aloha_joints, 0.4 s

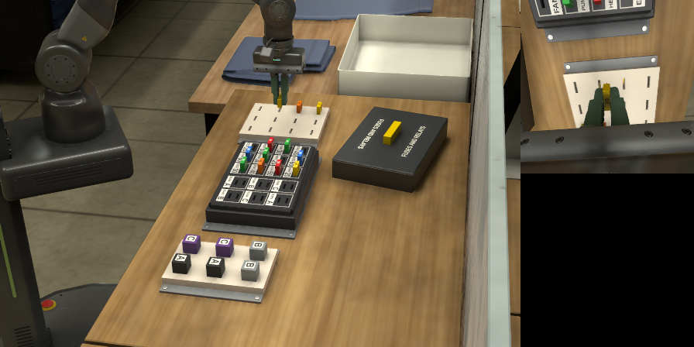R joints 14 38 88 0 54 -73, 518 -182 114, 0 0 -100, -86 52 0, 8. Torso joints 487. Base. Camera -73 -1904 963, 26 83 -50, 95 -32 -4
[0.246, 0.657, 1.537, -0.002, 0.945, -1.271, 0.07, 0.487, 0.000, 0.000, 0.000]

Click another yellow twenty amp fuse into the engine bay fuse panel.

[0.454, 0.686, 1.480, -0.001, 0.973, -1.472, 0.00, 0.487, 0.000, 0.000, 0.000]
